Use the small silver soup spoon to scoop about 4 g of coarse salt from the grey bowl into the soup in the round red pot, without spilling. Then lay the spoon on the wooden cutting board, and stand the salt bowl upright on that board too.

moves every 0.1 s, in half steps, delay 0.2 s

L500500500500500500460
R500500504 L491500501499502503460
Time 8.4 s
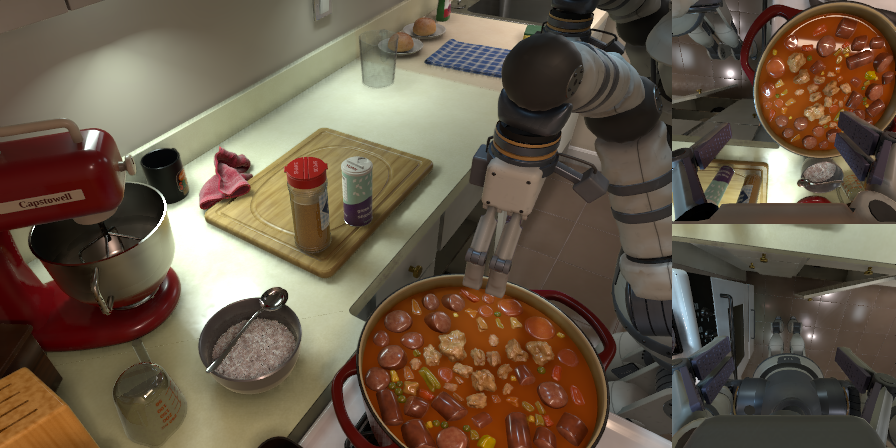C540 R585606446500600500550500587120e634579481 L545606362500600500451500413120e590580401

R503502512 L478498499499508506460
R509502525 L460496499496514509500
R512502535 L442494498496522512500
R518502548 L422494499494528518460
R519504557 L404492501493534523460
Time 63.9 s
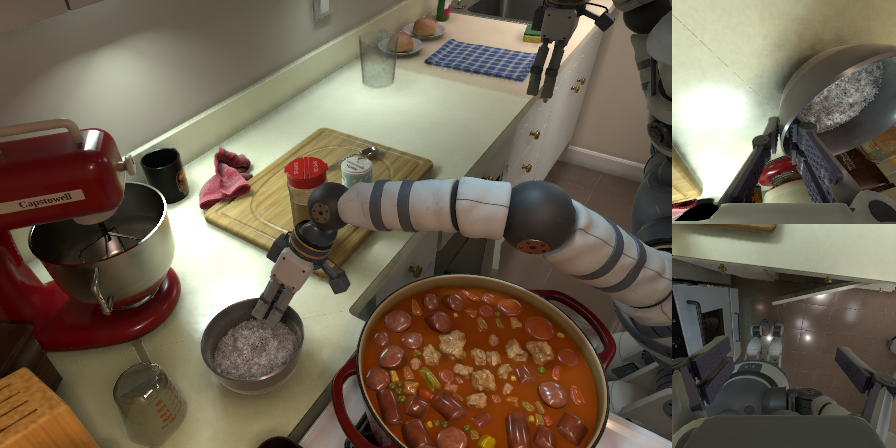C540 R598608484500600500550500587120e651584509 L465659387451587492469475408012e556598369

L506464506498502501500
L509448511497504502500
L516434518495508503500
L519432523495508503500e517480501
L517442520497508502500e513484499
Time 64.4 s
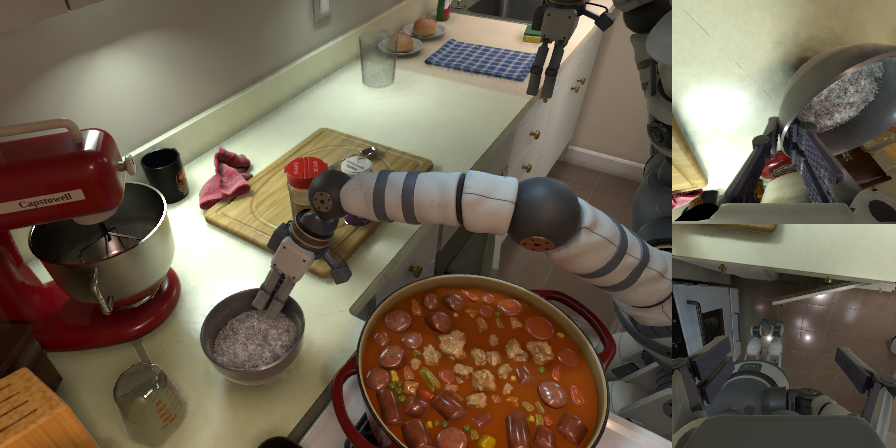C540 R598608484500600500550500587120e651584509 L467651389451587494467475409012e558595369

L511458514498506501500e507492500
L505476508e507492503
Le503496505
hold
L502496499
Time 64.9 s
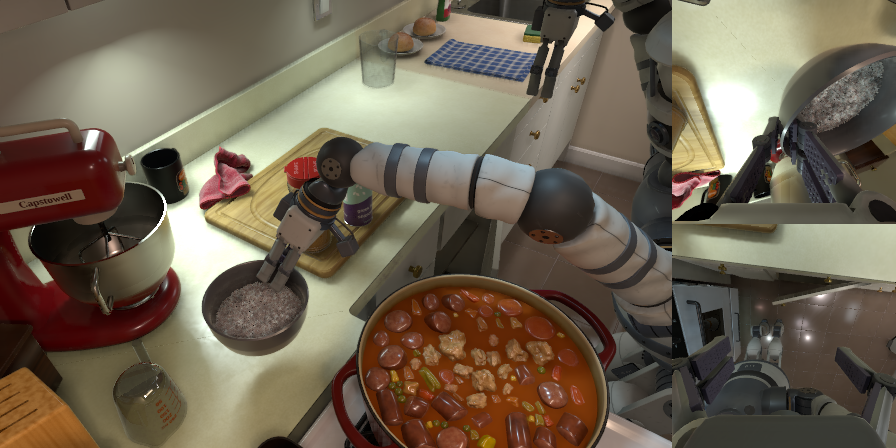C540 R598608484500600500550500587120e651584509 L469642392451587496463475410012e560593369

hold
L502494499494500501500
hold
hold
hold
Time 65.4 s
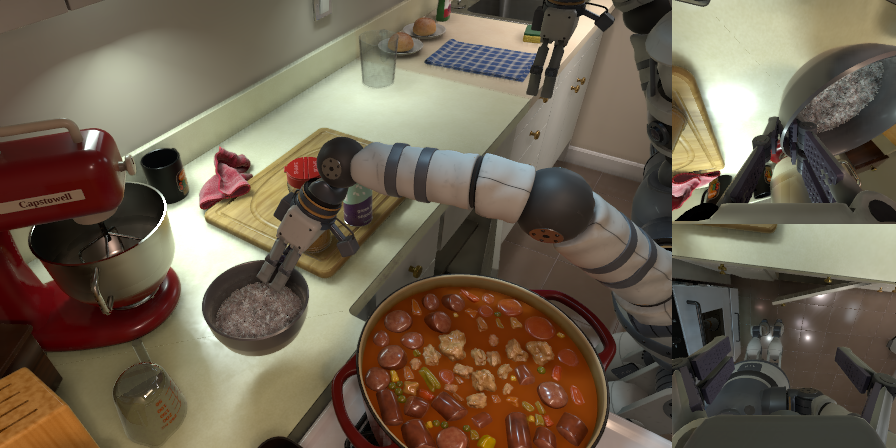C540 R598608484500600500550500587120e651584509 L469642392451587495463474411012e560593369

hold
hold
hold
hold
hold
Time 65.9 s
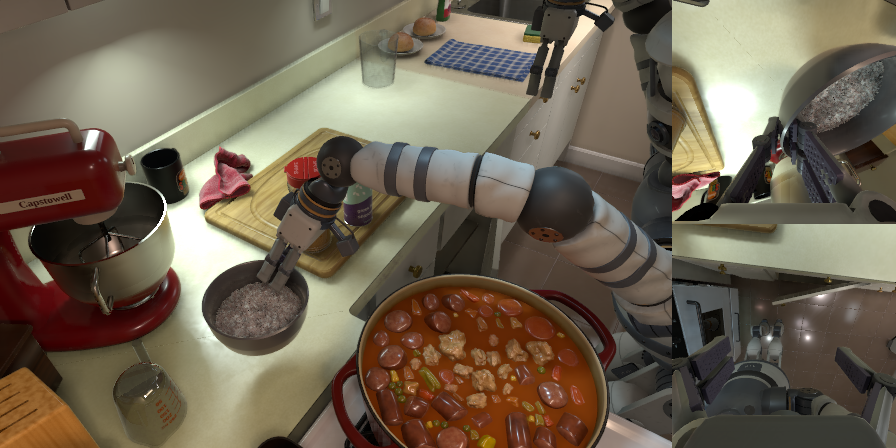C540 R598608484500600500550500587120e651584509 L469642392451587495463474411012e560593369

hold
hold
hold
hold
hold
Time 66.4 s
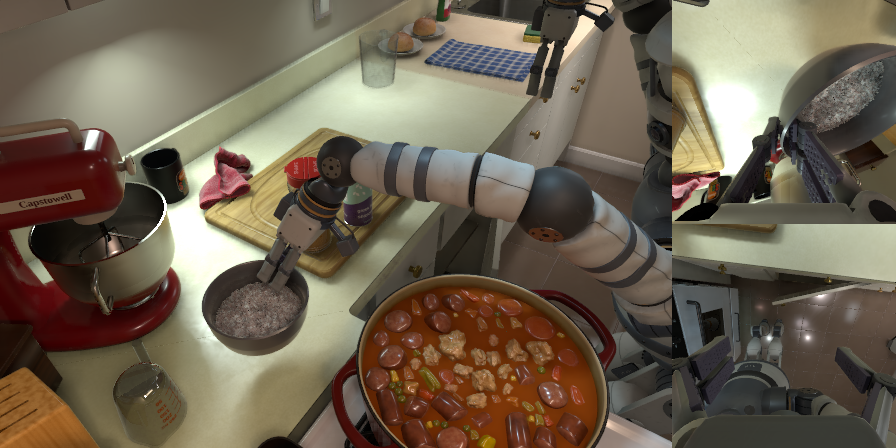C540 R598608484500600500550500587120e651584509 L469642392451587495463474411012e560593369

hold
hold
hold
hold
hold
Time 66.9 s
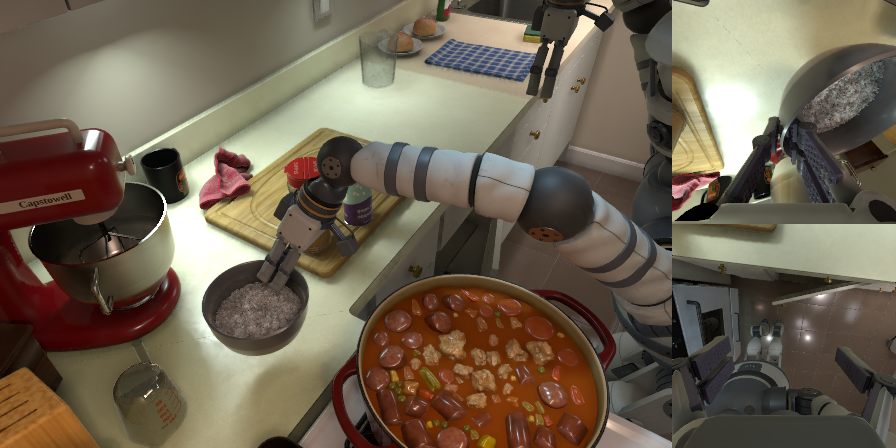C540 R598608484500600500550500587120e651584509 L469642392451587495463474411012e560593369

hold
hold
hold
hold
hold
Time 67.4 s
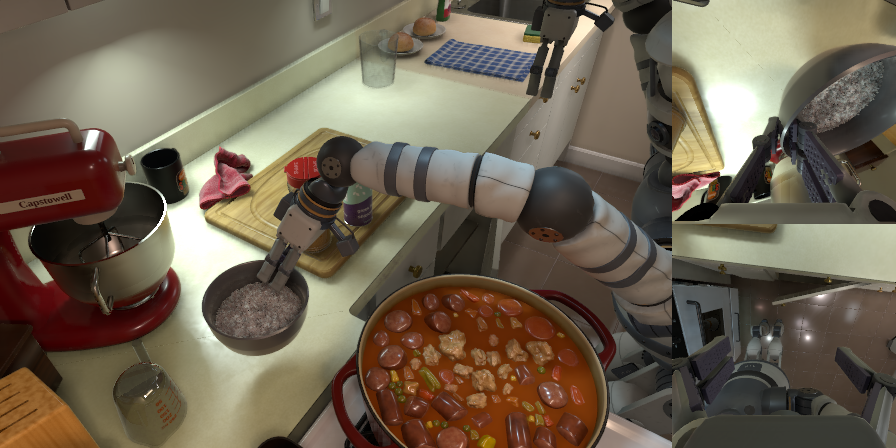C540 R598608484500600500550500587120e651584509 L469642392451587495463474411012e560593369

hold
hold
hold
hold
hold
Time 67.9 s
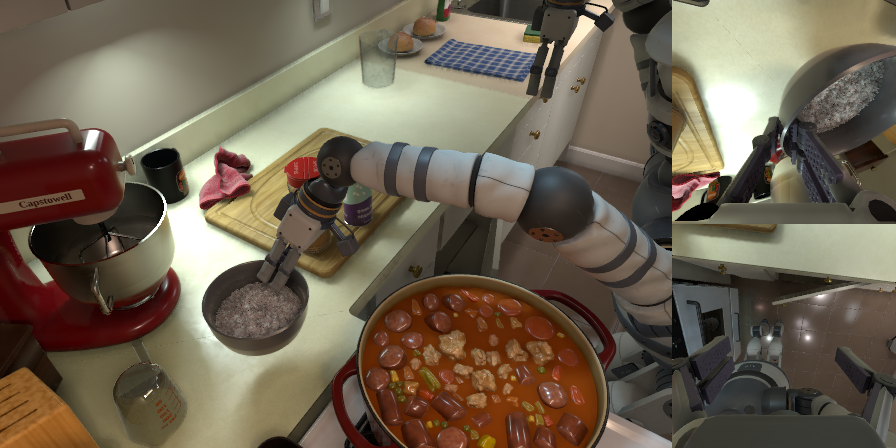C540 R598608484500600500550500587120e651584509 L469642392451587495463474411012e560593369

hold
hold
L505484504497502502500
L509468511497506502500
L513448518497510502500
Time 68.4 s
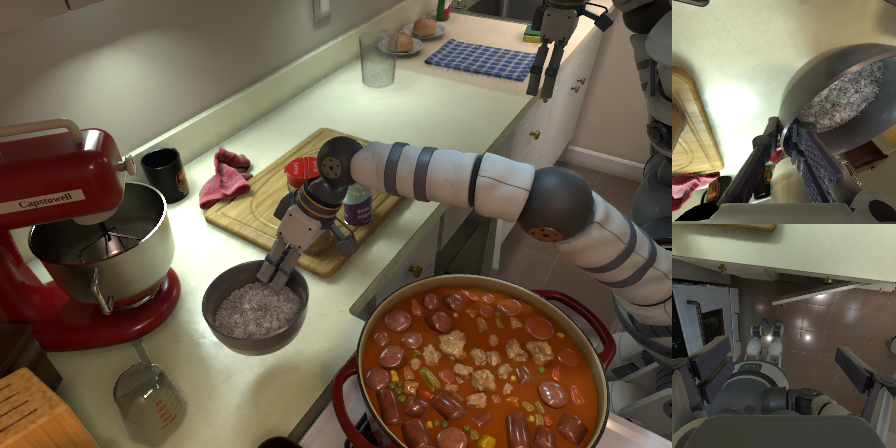C540 R598608484500600500550500587120e651584509 L469642392451587495463474411012e560593369

L518438524497512502500
L521422530497514502500
L526408538497518502500
L533398545497522502500
L541398555497528502500
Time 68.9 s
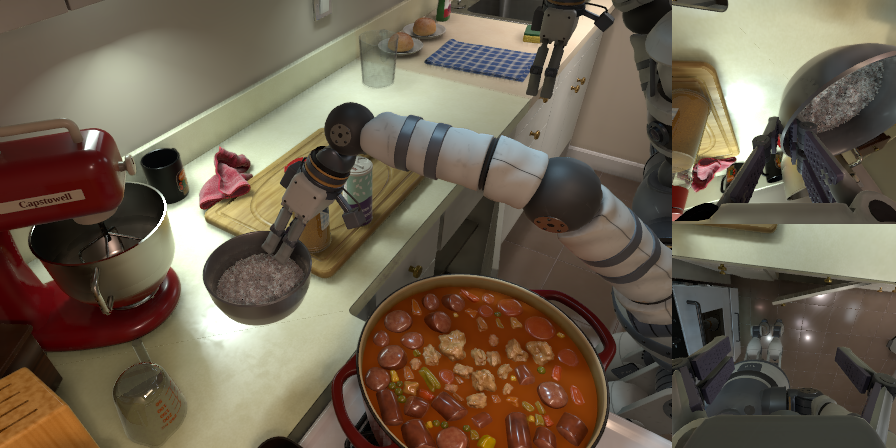C540 R598608484500600500550500587120e651584509 L473629397450587500455474415012e562591371

L546404563497534502500
L553414570498540501500
L559430576498544501500
L564442580498546501500
L568454587497550502500
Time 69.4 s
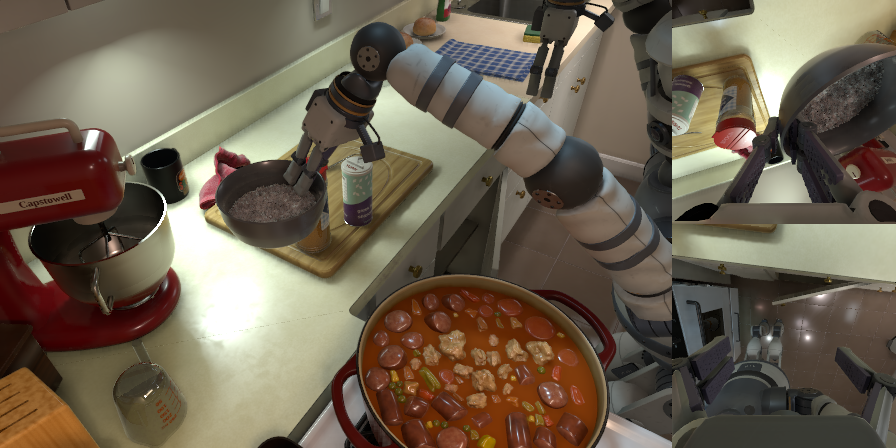C540 R598608484500600500550500587120e651584509 L483607412452587513434474430012e565588379

L573464591497552502500
L574476596498552501500
L572484597498546501500
L570496600499538503500
L567504604499532503500
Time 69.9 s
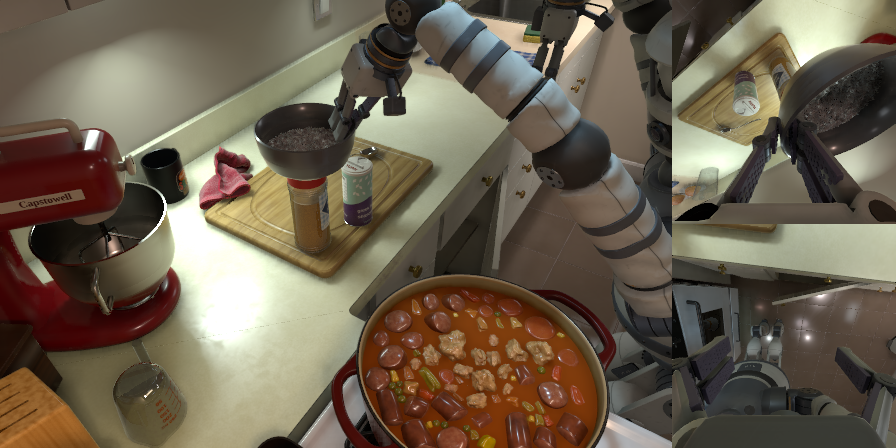C540 R598608484500600500550500587120e651584509 L502598436464587532409474467012e570586387

L566516605499526503500
L562524607499520503500
L561536613501514502500
L556542613501508502500e516508542
L555548612501506502500e516512544
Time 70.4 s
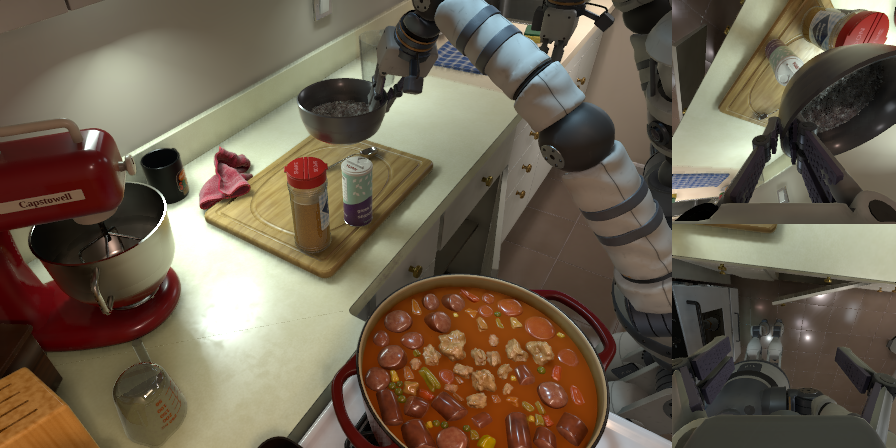C540 R598608484500600500550500587120e651584509 L516602459471588538404474486012e574585394

L550552603500506504500e517516546
L542564587499506503500e515514535
L535574572499508503500e510510520
L525576548501508502500e504500500
L519590531501510502500e499500487
